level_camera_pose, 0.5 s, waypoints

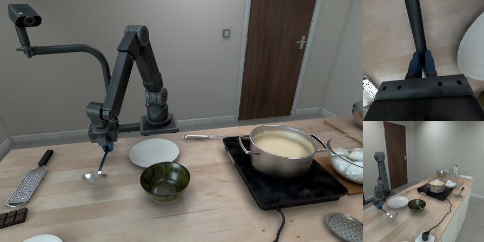R -299 494 747, -2 96 26, 100 0 9, 12. Camera 546, -1 46 89, 100 2 0
R425624437498596526600500509012

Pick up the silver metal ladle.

R445600420476593528578501562000
